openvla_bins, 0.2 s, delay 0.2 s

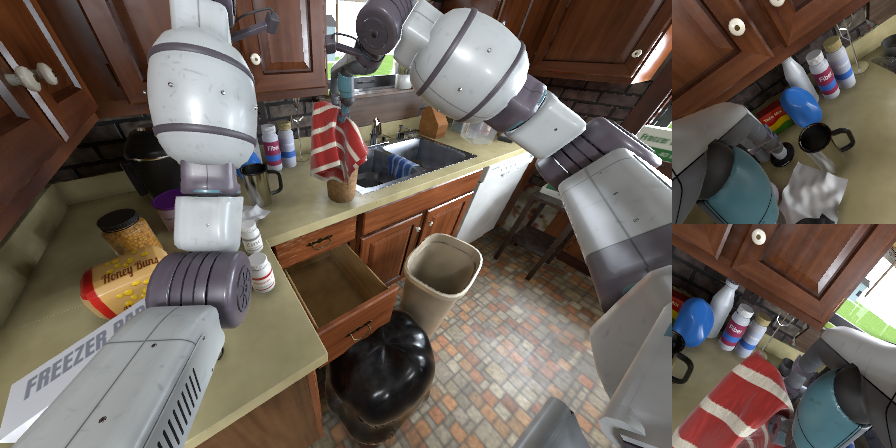R 16 -300 629, -6 63 77, -30 -75 59, 0, tips 26 47 149, 29 77 152, 6 57 152. L -235 -238 553, 0 79 62, 52 53 -67, 119, tips 21 13 152, 30 -130 154, 6 -130 154. Camera 1429, 0 -78 -62

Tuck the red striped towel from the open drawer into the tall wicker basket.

131 96 145 133 130 117 0 128 128 128 128 128 128 128 128 128 129 128 128 128 128 128 255 128 128 128 128 128 128 128 128 128
